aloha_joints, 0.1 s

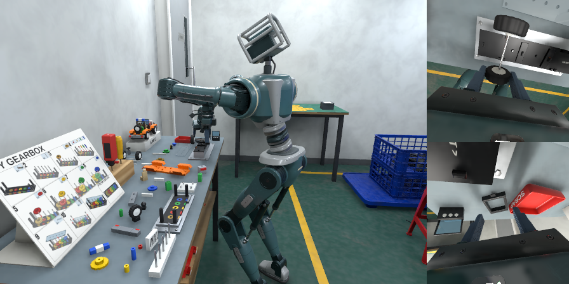R joints 98 5 -124 88 -113 76 128, 530 -65 851, 48 -34 -81, 59 81 0, 64. L joints 102 40 -111 133 -92 75 121, 305 128 900, -1 1 -100, 50 -87 -1, 50. Torso joints 372. Base. Camera -613 1260 1298, 59 -76 -27, -79 -61 -1
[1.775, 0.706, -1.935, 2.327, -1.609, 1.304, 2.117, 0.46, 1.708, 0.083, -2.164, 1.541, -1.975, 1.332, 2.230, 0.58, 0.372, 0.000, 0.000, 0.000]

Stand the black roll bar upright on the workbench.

[1.766, 0.705, -1.940, 2.325, -1.622, 1.298, 2.119, 0.37, 1.708, 0.084, -2.163, 1.542, -1.975, 1.331, 2.230, 0.58, 0.372, 0.000, 0.000, 0.000]
